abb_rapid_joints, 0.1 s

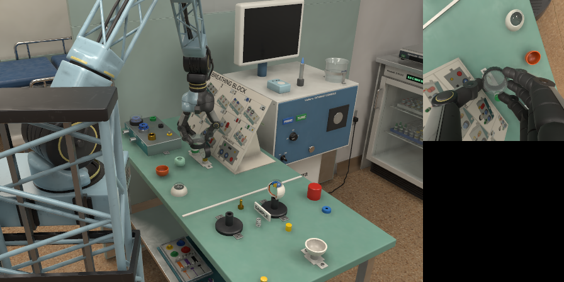R joints 47 35 19 115 -21 33 -98, 563 -308 142, 0 -1 -100, 10 100 -1, 48, tips 0 -32 175, 30 27 177, 0 38 179, -30 22 176. Torso joints 618. Base. Camera -779 -287 790, 89 -4 -45, -5 -100 0
MoveAbsJ [46.8,35.1,19.2,115.0,-20.9,33.1,-97.7], vmax, fine, tool0;
g_MoveTo 47.6;
Set_thumb [0.0,-32.4,175.3];
Set_index [30.3,26.7,176.8];
Set_middle [0.0,38.5,178.6];
Set_ring [-30.3,22.1,176.0];
Set_torso [618.0];
Set_base [0.0,0.0,0.0];

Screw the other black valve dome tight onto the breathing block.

MoveAbsJ [46.0,37.0,24.7,112.1,-25.3,36.2,-109.2], vmax, fine, tool0;
g_MoveTo 32.8;
Set_thumb [0.0,-18.5,171.5];
Set_index [30.3,22.1,175.7];
Set_middle [0.0,19.6,174.8];
Set_ring [-30.3,22.0,176.0];
Set_base [0.1,0.0,0.0];
